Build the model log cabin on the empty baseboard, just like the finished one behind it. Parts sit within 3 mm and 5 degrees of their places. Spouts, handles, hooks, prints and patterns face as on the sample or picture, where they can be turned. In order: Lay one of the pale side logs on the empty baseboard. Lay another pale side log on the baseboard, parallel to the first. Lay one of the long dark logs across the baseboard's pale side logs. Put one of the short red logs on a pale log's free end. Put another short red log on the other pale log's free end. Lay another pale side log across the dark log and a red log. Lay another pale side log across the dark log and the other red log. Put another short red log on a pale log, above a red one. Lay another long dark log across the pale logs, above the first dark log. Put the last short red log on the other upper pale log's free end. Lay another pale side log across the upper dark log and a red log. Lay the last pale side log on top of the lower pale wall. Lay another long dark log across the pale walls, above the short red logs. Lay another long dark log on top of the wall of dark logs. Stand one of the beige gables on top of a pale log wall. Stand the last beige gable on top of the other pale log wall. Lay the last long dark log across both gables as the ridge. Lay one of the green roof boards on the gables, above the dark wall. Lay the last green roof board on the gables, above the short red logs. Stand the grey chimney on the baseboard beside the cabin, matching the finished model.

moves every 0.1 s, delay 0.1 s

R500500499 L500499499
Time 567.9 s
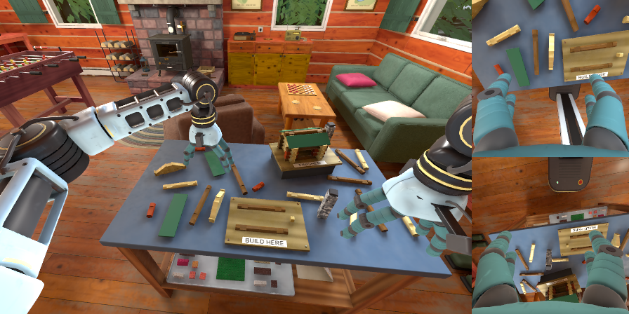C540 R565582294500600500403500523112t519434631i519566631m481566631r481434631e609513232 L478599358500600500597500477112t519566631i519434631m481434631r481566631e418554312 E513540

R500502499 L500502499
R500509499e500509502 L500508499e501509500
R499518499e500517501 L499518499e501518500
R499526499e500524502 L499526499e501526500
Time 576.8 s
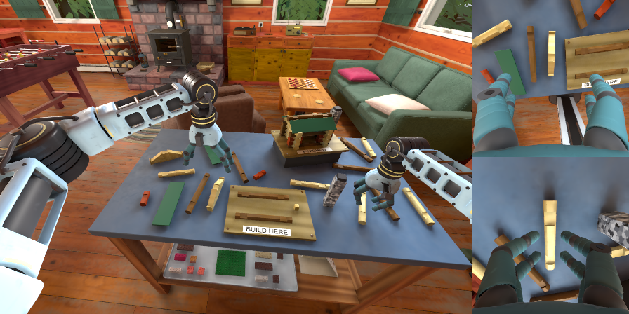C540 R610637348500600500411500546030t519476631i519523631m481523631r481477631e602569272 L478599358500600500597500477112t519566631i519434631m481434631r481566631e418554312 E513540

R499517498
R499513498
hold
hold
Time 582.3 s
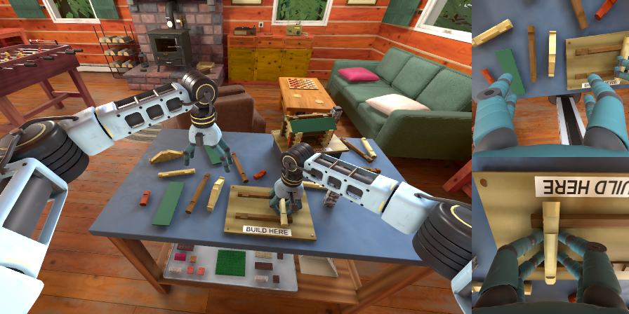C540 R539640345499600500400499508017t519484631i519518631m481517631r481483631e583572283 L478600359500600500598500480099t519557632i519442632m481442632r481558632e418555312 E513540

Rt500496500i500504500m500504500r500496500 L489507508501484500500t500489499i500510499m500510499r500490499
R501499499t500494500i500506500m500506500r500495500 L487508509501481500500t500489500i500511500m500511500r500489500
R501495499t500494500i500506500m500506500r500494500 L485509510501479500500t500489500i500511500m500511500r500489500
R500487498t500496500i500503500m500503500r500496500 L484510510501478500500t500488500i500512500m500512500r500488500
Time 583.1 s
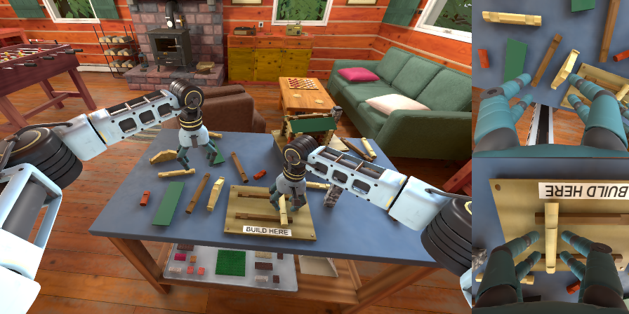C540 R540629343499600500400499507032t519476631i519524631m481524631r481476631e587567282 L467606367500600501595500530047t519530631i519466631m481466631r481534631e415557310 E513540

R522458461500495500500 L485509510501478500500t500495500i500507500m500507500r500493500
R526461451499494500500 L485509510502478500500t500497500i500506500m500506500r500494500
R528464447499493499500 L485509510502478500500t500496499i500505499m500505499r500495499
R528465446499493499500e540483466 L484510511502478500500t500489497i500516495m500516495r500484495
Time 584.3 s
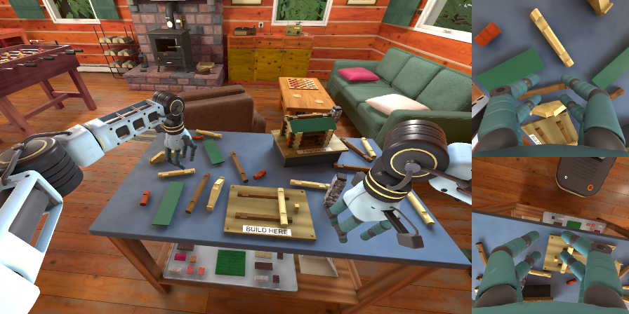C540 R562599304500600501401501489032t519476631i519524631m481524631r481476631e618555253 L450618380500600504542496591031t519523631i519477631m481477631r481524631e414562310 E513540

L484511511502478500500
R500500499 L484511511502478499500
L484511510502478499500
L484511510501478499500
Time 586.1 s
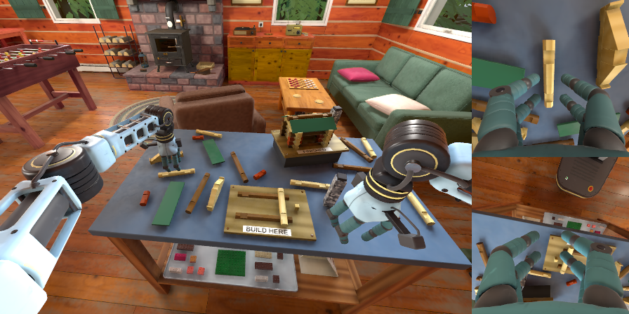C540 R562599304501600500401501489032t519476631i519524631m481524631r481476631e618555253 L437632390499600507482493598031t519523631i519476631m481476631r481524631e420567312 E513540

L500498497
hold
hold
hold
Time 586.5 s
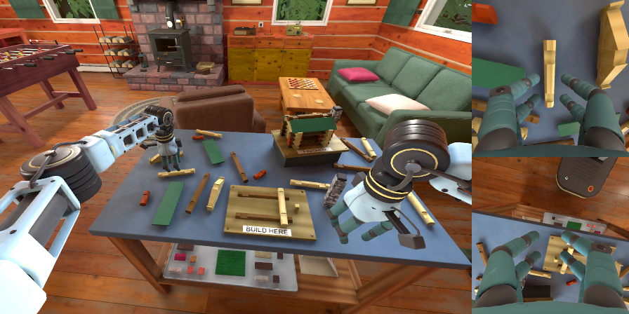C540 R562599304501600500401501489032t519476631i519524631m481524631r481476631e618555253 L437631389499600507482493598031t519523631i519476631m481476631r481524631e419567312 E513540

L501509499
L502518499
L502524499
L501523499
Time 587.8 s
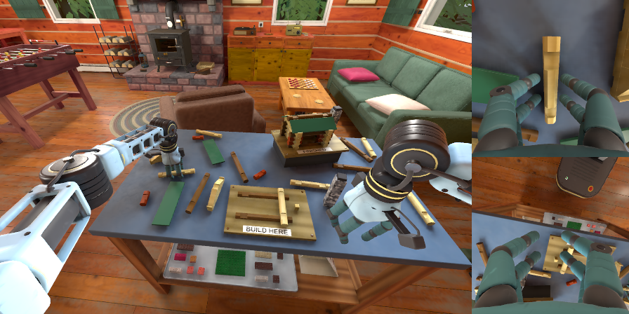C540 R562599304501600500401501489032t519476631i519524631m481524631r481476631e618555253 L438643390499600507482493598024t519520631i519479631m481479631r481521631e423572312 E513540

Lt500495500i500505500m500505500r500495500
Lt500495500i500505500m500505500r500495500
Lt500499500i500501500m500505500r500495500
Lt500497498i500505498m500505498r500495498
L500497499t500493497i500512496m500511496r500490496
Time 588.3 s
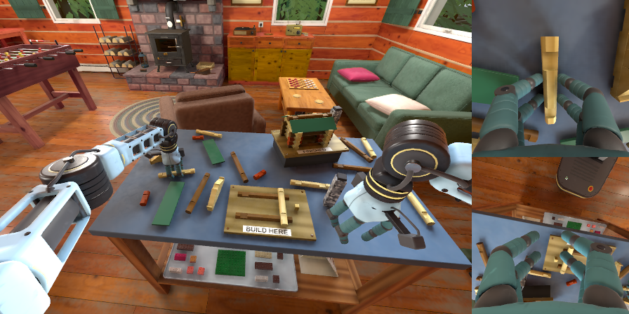C540 R562599304501600501401501489032t519476631i519524631m481524631r481476631e618555253 L438642390499600507482493598019t519517632i519482632m481483632r481517632e423572312 E513540

L500490499t500489496i500517493m500516493r500484493
L500480498500499500500t500489496i500517493m500516493r500484493
L503469496500498500500
L508462494500496500500
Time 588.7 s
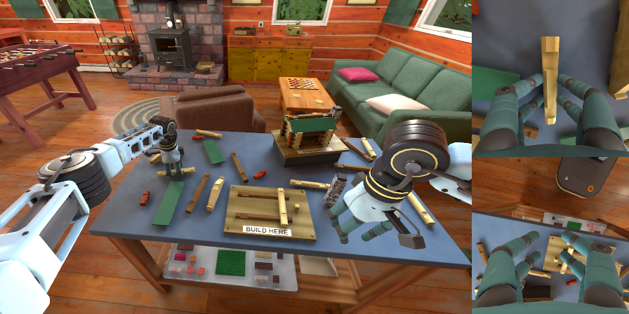C540 R562599304501600500401501489032t519476631i519524631m481524631r481476631e618555253 L438638390498600507481493598016t519516631i519483631m481484631r481516631e421570312 E513540

L519466487500489499500
L531475480500483499500
L539484476499479499500
L542490475499478500500e501494500
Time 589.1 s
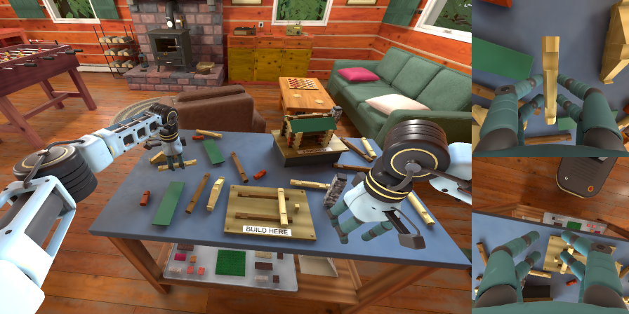C540 R562599304501600500401501489032t519476631i519524631m481524631r481476631e618555253 L446627385498600507467493594016t519516631i519483631m481484631r481516631e417566311 E513540

L543493474499477500500
L543495474499477499500
L543496474499477499500
L543497475499477499500
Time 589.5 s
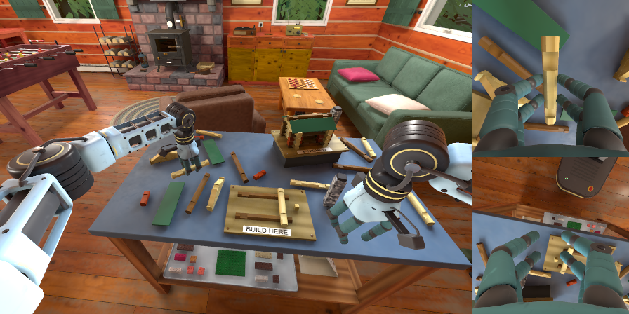C540 R562600304501600500401501489032t519476631i519524631m481524631r481476631e618555253 L461625376496600506442493581016t519516631i519483631m481484631r481516631e418565311 E513540

L542497475499477500500
L542498474499477500500
L542498475500477500500
L542498475500477500500
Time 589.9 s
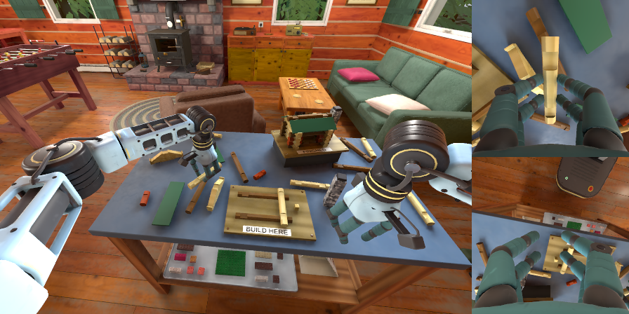C540 R562600304501600500401501489032t519476631i519524631m481524631r481476631e618555253 L476624368495600504421494561016t519515631i519484631m481484631r481516631e424565313 E513540

L542499475500477499500
L542499474500477499500
L542500474500477500500
L542502475500478500500
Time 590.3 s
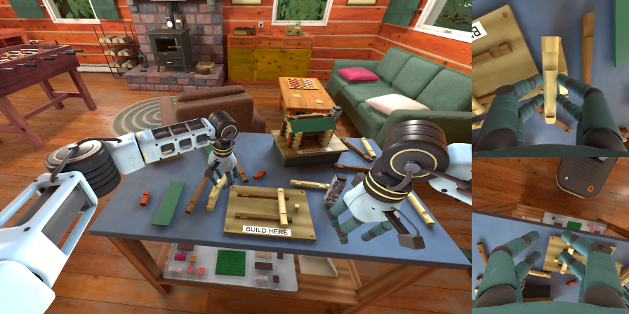C540 R562600304501600500401501489032t519476631i519524631m481524631r481476631e618555253 L491624359494600503407494536016t519515631i519484631m481484631r481516631e432566315 E513540

L539506477500479500500
L533510480500482500500
L522516486500487500500
L511520492
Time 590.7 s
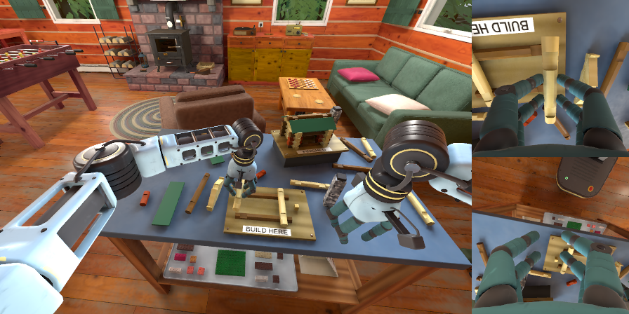C540 R562600304501600500401501489032t519476631i519524631m481524631r481476631e618555253 L505627351493600501401493512016t519515631i519484631m481484631r481516631e441569316 E513540

L503515496
hold
L499501499
hold
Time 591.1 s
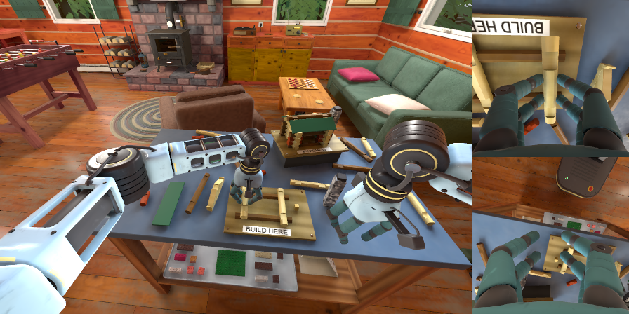C540 R562600304501600500401501489032t519476631i519524631m481524631r481476631e618555253 L507632350493600501401493509016t519515631i519484631m481484631r481516631e442570315 E513540

hold
hold
hold
L498500500
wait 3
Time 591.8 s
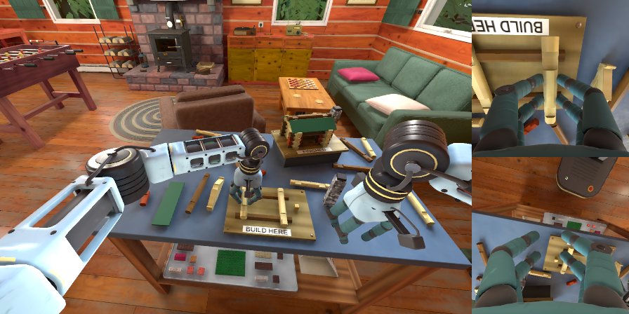C540 R562600304501600501401501489032t519476631i519524631m481524631r481476631e618555253 L506632350493600501401493509016t519515631i519484631m481484631r481516631e442571315 E513540

L499504500499500497500
L499509501499501495500
L499513501
L499513500
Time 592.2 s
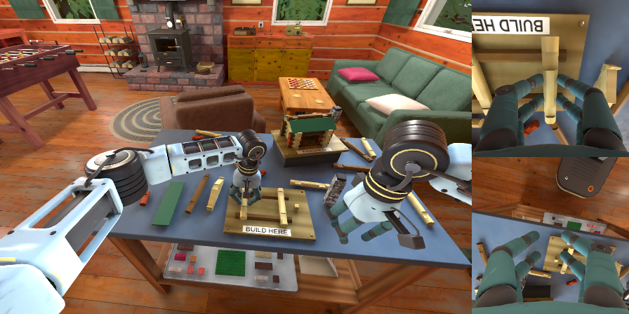C540 R562600304500600501401501489032t519476631i519524631m481524631r481476631e618555253 L507635351497600500401497510016t519515631i519484631m481484631r481516631e441572315 E513540

L500512499
L500510499
L500507499
L499505499
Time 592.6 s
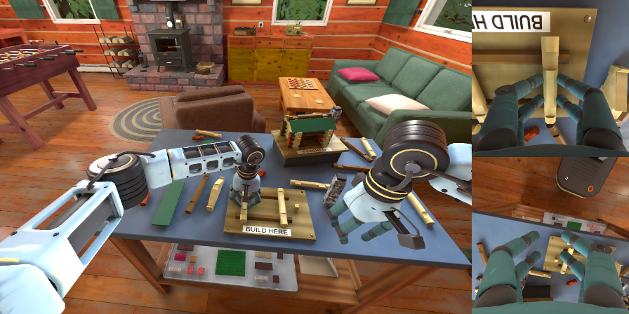C540 R562600304501600501401501489032t519476631i519524631m481524631r481476631e618555253 L507639351497600500401497510016t519515631i519484631m481484631r481516631e441574315 E513540

hold
L499501499
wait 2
Lt500493498i500512496m500512496r500489496
L499501499t500498500i500504499m500504499r500496499
Lt500501500i500499500m500499500r500501500
Lt500503500i500497500m500497500r500503500
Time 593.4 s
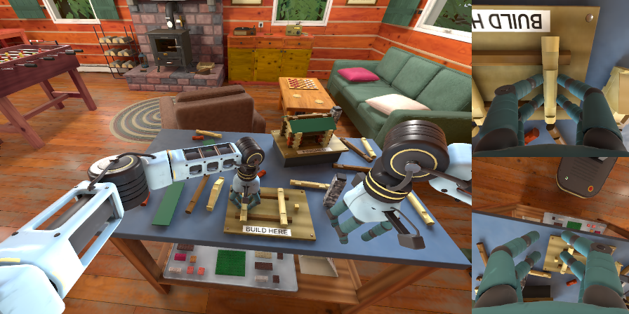C540 R562600304501600501401501489032t519476631i519524631m481524631r481476631e618555254 L507639351497600500401497510018t519517631i519483631m481483631r481517631e441574315 E513540

L499499499t500505500i500495500m500495500r500505500
L499496499t500507500i500494500m500494500r500506500
L500488499t500505500
L499480499
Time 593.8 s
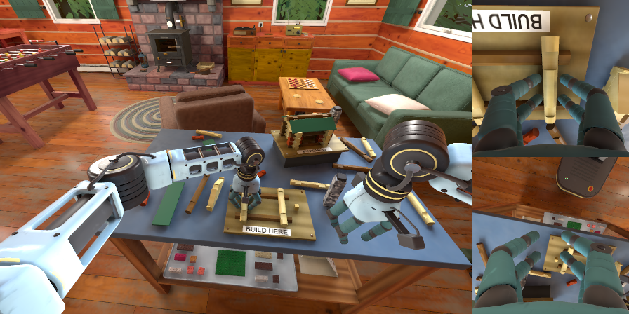C540 R562600304501600500401501489032t519476631i519524631m481524631r481476631e618555253 L507638351497600500401497510030t519523631i519477631m481478631r481523631e441574315 E513540

L494471500i500499500r500501500
L486466503500501500500
L470472507500503499500
L455482511500505499500
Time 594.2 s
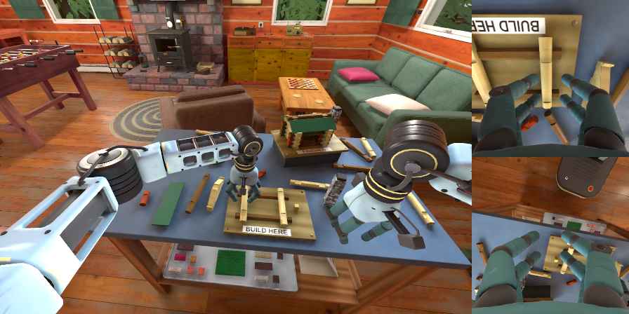C540 R562600304500600501401500489032t519476631i519524631m481524631r481476631e618555253 L502628352498600500401498511031t519524631i519476631m481476631r481524631e436569315 E513540

L444492513499505499500
L440498514499505499500
L440501514500506500500e461495489
L442502514500506500500
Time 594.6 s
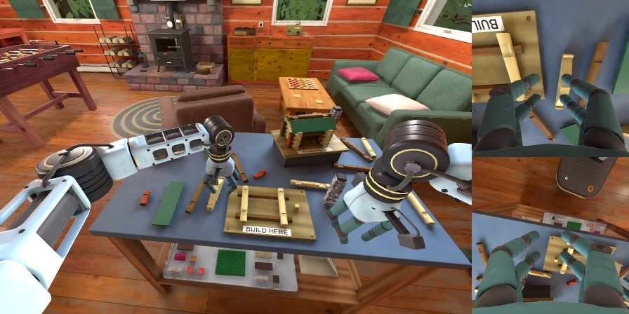C540 R562600304500600500401501489032t519476631i519524631m481524631r481476631e618555253 L482626357500600500402500518031t519524631i519476631m481476631r481524631e420568312 E513540

L446504513500505500500
L452507512500504500500
L466512508500503500500
L481515504500502500500
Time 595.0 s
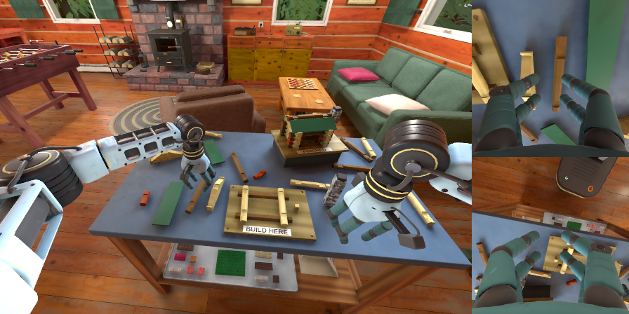C540 R562599304501600501401501489032t519476631i519524631m481524631r481476631e618555253 L465628362500600500403500524031t519524631i519476631m481476631r481524631e410567308 E513540

L492512501
hold
hold
hold
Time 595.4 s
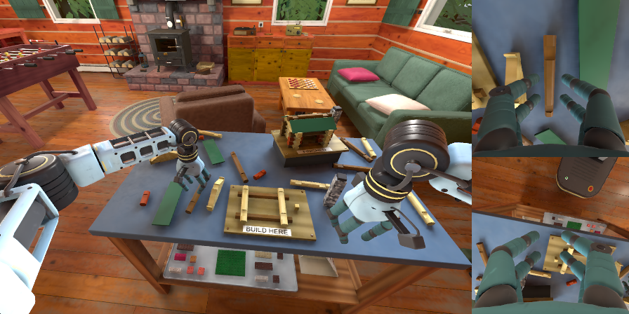C540 R562600304501600500401501489032t519476631i519524631m481524631r481476631e618555253 L463632362500600500403500524031t519524631i519476631m481476631r481524631e410568307 E513540

hold
hold
L501499499
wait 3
L501509499
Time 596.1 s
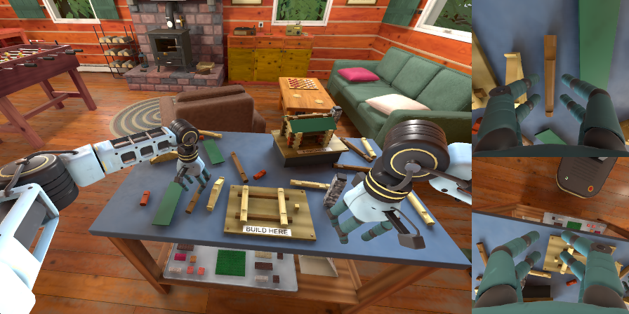C540 R562600304501600500401501489032t519476631i519524631m481524631r481476631e618555253 L463632362500600500403500524031t519524631i519476631m481476631r481524631e410568307 E513540

L502519500
L502524500
L502522500
L501518499
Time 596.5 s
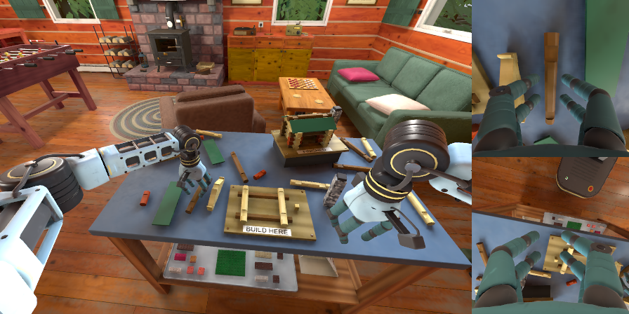C540 R562600304501600500401501489032t519476631i519524631m481524631r481476631e618555253 L463639362500600500403500524031t519524631i519476631m481476631r481524631e412571307 E513540

L500513499
hold
hold
L500500499
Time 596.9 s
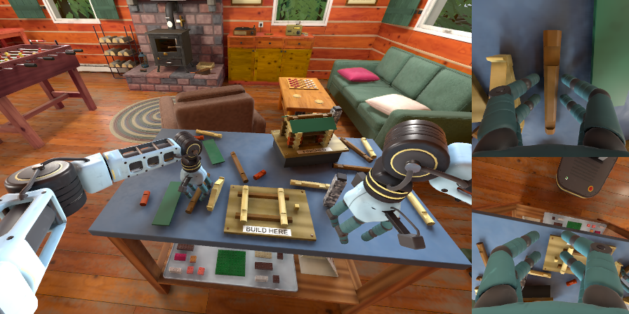C540 R562600304501600500401501489032t519476631i519524631m481524631r481476631e618555253 L464643362500600500403500524031t519524631i519476631m481476631r481524631e412573307 E513540

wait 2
L500500499t500495500i500505500m500505500r500495500
hold
Lt500495500i500505500m500505500r500495500
L500500499t500495500i500505500m500505500r500495500
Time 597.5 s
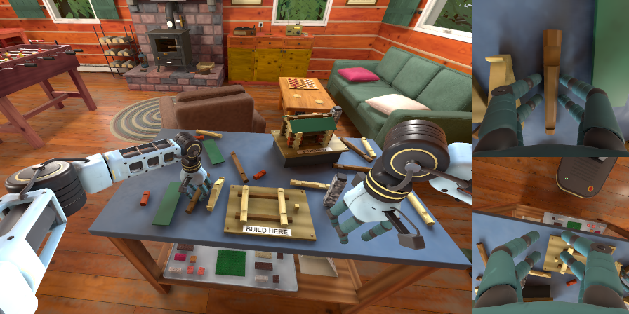C540 R562600304501600500401501489032t519476631i519524631m481524631r481476631e618555253 L464643362500600500403500524023t519519631i519480631m481481631r481519631e412573307 E513540

Lt500495500i500505500m500505500r500495500
Lt500499500i500505500m500505500r500498500
L500499499t500497499i500506498m500505498r500495498
L500497499t500493496i500511495m500511495r500488495
L499490499t500489495i500516493m500516493r500483493
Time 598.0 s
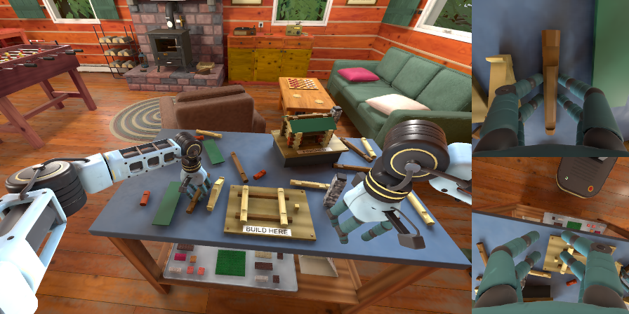C540 R562600304501600500401501489032t519476631i519524631m481524631r481476631e618555253 L464643362500600500403500524018t519517631i519483631m481483631r481517631e412573307 E513540

L500481499500501500500
L502471498500502500500t500490497
L507465498500505500500
L515469498500511500500
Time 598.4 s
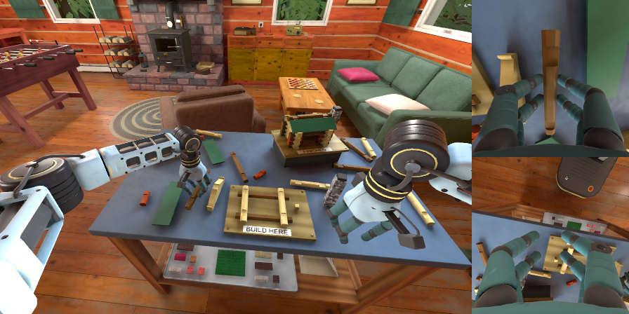C540 R562599304501600500401501489032t519476631i519524631m481524631r481476631e618555253 L464634362500600500404500527017t519516630i519484631m481484631r481516631e411570308 E513540

L524478498500517500500
L529486498500520500500
L531490498500522500500
L531492498500522500500
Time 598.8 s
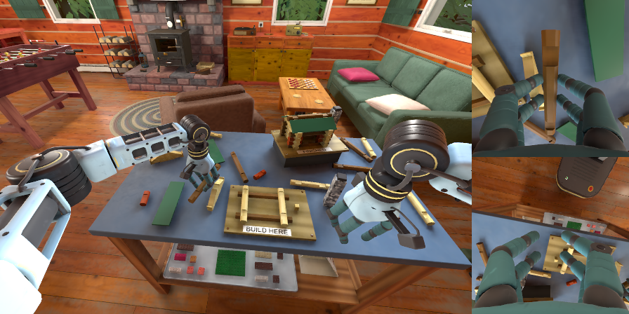C540 R562600304501600500401501489032t519476631i519524631m481524631r481476631e618555253 L474627362500600500412500548017t519516630i519484631m481484631r481516631e417568311 E513540

L531494497500522500500
L531495497501522500500
L531495497501522500500
L530495497501522500500
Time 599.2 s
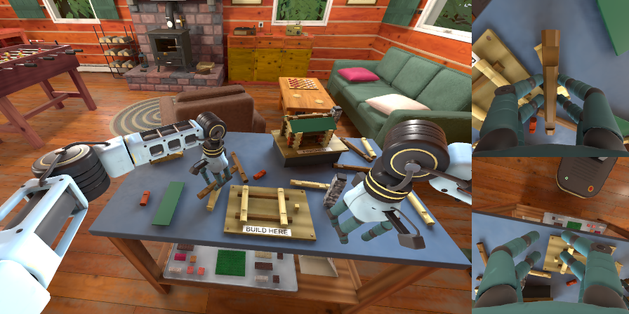C540 R562600304501600500401501489032t519476631i519524631m481524631r481476631e618555253 L485626361500600500429500571017t519516630i519484631m481484631r481516631e425567313 E513540

L530496497500522500500
L530496497500522499500
L531496497500521499500
L531496498500521499500
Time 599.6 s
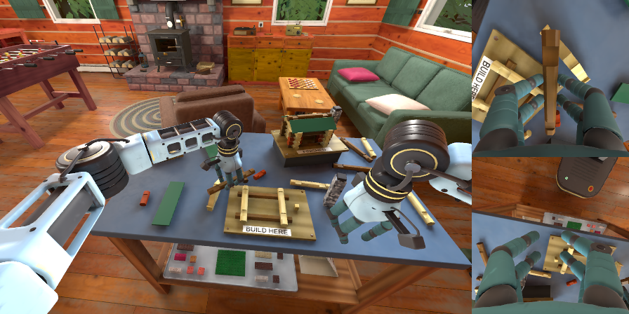C540 R562600304501600500401501489032t519476631i519524631m481524631r481476631e618555253 L496624361500600500451500587017t519516630i519484631m481484631r481516631e434567315 E513540

L531497498501522500500
L530498497501522500500
L530498497501522500500
L530498497500522500500
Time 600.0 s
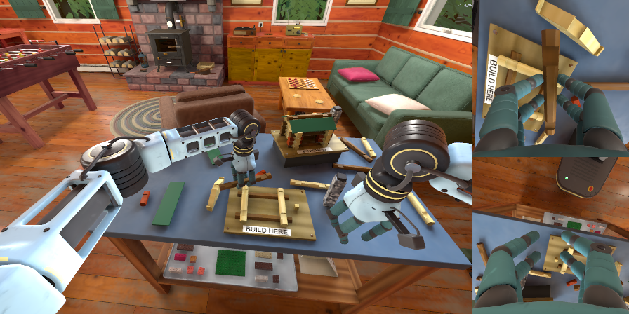C540 R562600304501600500401501489032t519476631i519524631m481524631r481476631e618555253 L507624360500600500477500597017t519516630i519484631m481484631r481516631e445566316 E513540

L530499497500521499500
L528502497500520499500
L524506498501518499500
L517512498501513500500
